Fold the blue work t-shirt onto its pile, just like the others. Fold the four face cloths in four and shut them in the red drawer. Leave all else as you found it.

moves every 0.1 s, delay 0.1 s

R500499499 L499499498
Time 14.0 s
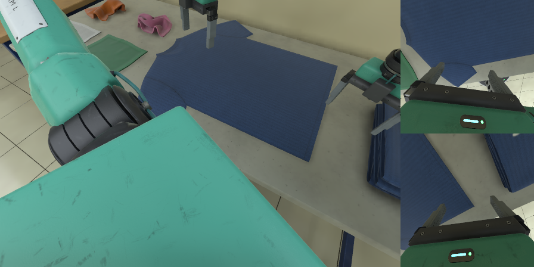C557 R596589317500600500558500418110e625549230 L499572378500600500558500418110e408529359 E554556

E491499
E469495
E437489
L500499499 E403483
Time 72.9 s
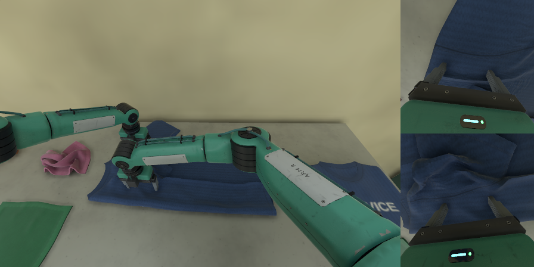C546 R443667332500600500600500491100e534593320 L428668381500600501600500491100e379574312 E500546

R501501479500497500500 L495501477499497500500
R501500479500497500500 L495501478499497500500
R501501480 L496501479
R501501482499498500500 L497501480500498500500
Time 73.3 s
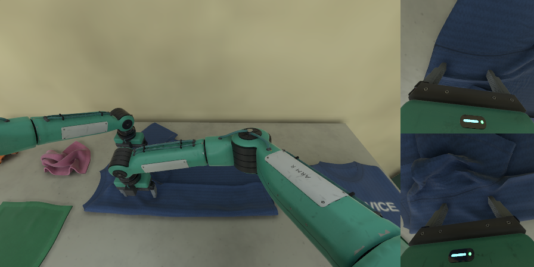C546 R443667325500600501600500494100e534594320 L426668374500600501600500494100e374573308 E500546

R501501484499498500500 L497501482500498500500
R501501486500498500500 L497501484499498500500
R501500487500498500500 L497501486499498500500
R502501490 L498501489500498500500
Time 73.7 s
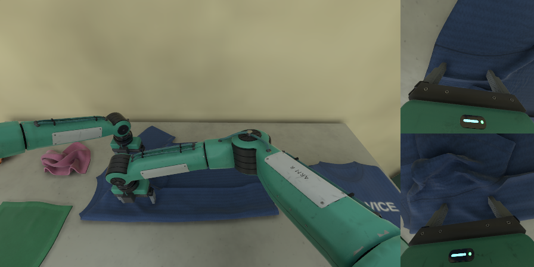C546 R443667319500600501600500497100e534595320 L424668367500600500600500497100e369573304 E500546

R502501494
hold
L501501498
hold
R501501496
R501500492
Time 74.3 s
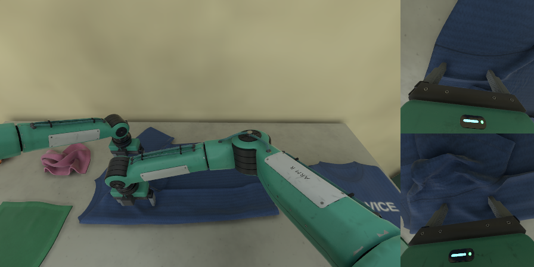C546 R443667318500600500600500498100e535595320 L424668366500600501600500498100e368573303 E500546

R501500488
R501501487
R501501487
R501500487
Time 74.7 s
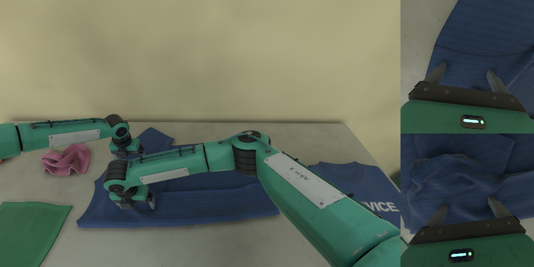C546 R443667314500600500600500498100e534596319 L424668366500600501600500498100e368573303 E500546

R501500486
R501500486
R501501487
R501501487
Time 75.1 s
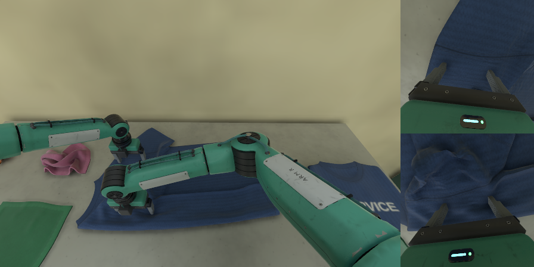C546 R443667309500600501600500498100e534597319 L424668366500600501600500498100e368573303 E500546

R500500487
R500500486
R501500486
R501500487
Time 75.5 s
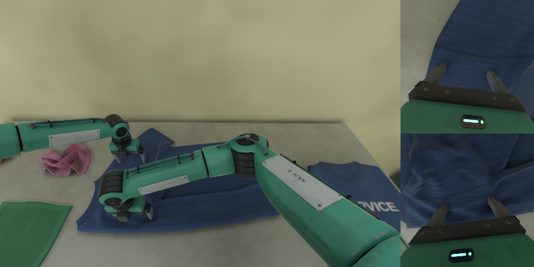C546 R443667305500600501600500498100e533597318 L424668366500600501600500498100e368573303 E500546

R501500487
R501501487
R501501489
hold
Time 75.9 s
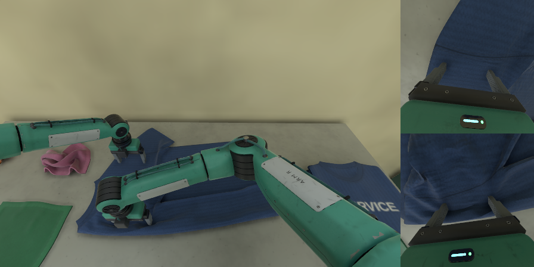C546 R443667300500600501600500498100e533599318 L424668366500600501600500498100e368573303 E500546

hold
hold
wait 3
R501493498
R501486499
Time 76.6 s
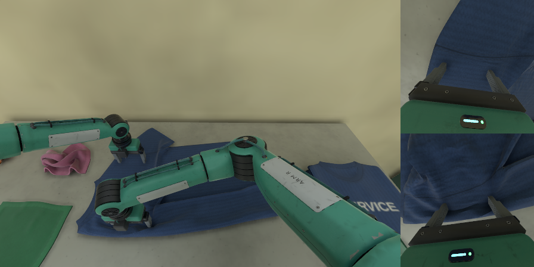C546 R443667299500600500600500498100e533598318 L424668366500600501600500498100e368573303 E500546

R501481500
R502481500
R508480501 L501499498
R515479504 L501496498
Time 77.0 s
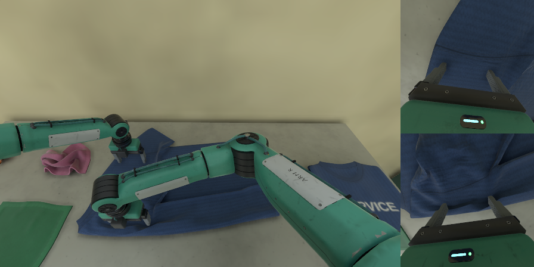C546 R443661299500600500600500498100e533596319 L424668366500600501600500498100e368573303 E500546

R526478508e525486512 L501492499
R535479510e534485514 L501488499
R541483510 L501486499
R542488510 L501487499
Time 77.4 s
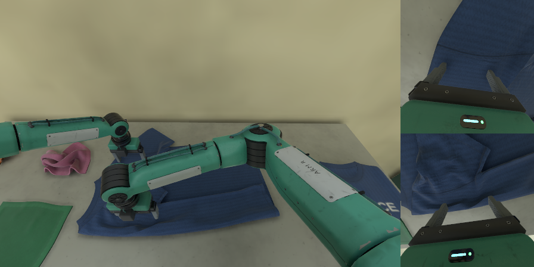C546 R455651302500600500600500498100e547590324 L424665365500600501600500498100e367571302 E500546

R541493509 L501488500
R539498508 L501489500
R539500507 L501489500
R540500507e540494501 L501489500
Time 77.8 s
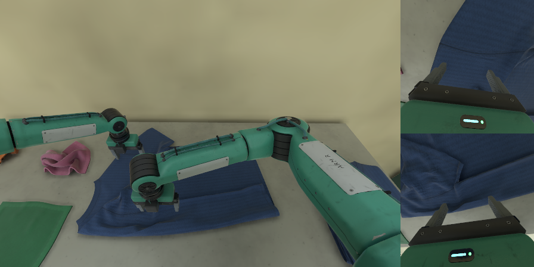C546 R472649306500600500600500498100e564589326 L424660365500600501600500498100e366569302 E500546

R541499508 L502489500
R542500508 L503489501
R542500507 L504490502
R543500507 L504489503
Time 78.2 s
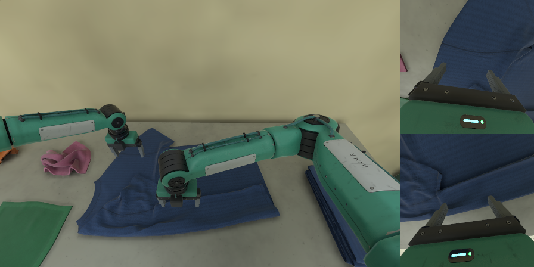C546 R489649310500600500600500498100e582587325 L425656366500600501600500498100e366568302 E500546

R544499507 L503489503
R546499507e546490488 L503490503
R547500507e546488486 L504490503
R547500507 L505490504e506494506
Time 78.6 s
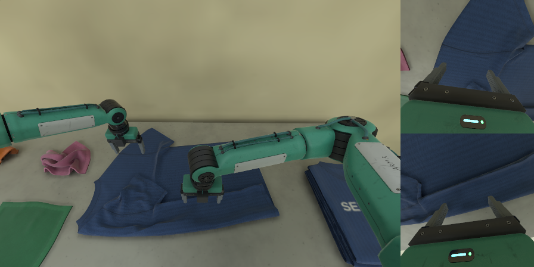C546 R507649313500600500600500498100e601583319 L426652368500600500600500498100e367566303 E500546

R549500507 L505490504
R550499507 L505489505
R551501506 L505490504
R551499507 L505489505
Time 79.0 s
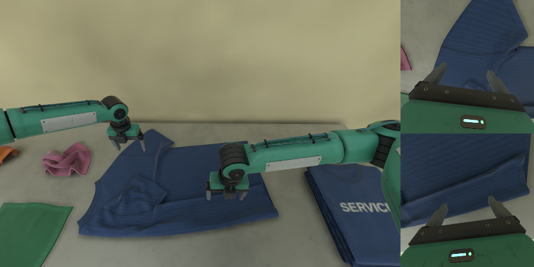C546 R524651315500600500600500498100e616581312 L427650370500600500600500498100e368566304 E500546

R552499507 L505490505
R550499506 L505491505
R532500503 L503494503
R512500501
